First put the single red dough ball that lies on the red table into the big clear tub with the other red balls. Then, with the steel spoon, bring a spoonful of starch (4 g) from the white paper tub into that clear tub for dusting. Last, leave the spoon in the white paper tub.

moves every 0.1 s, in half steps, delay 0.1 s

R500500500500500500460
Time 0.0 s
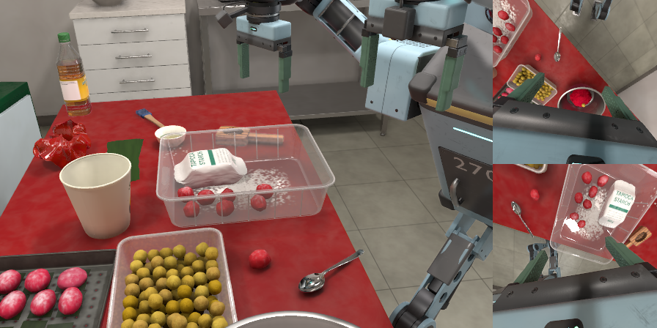C530 R503586485500600500435500576110e534552553 L548563405499600501565501424110e611539373

R501506494500498502460
R502518482498498504463
R502534466493496505500
R503552452491492507500
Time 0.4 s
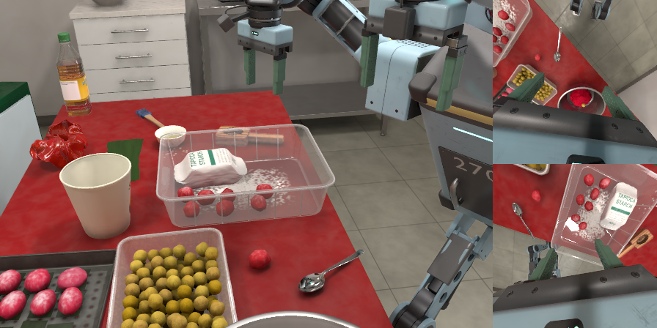C530 R503588484498600499434500575073e534552553 L548563405499600501565501424110e611539373

R505562442491490509500
R505568436491490511500
R506570432489490511500
R506570430487490511500
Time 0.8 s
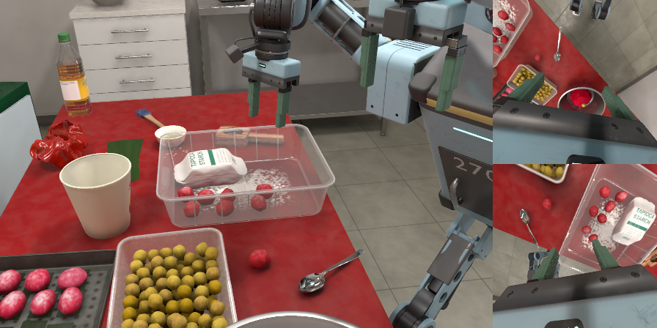C530 R504603470491599492429500570064e530552549 L548563405499600500565501424110e611539373

R504570430487490513500
R506570430487490513500
R506570432487490511500
R504570432487490509500
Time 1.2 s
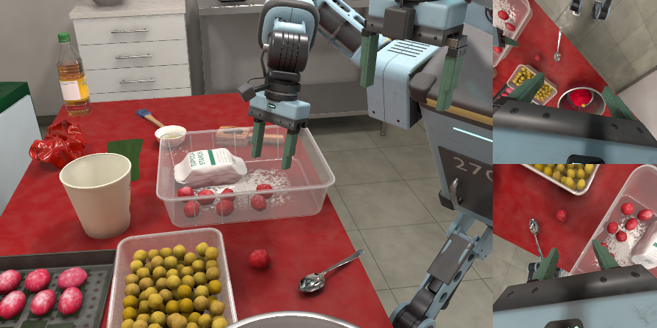C530 R505617456484597483424499565064e525550541 L548563405499600500565501424110e611539373

R501574438487492509500
R496580445491494507500
R491582457494496503500
R485580468496498502500
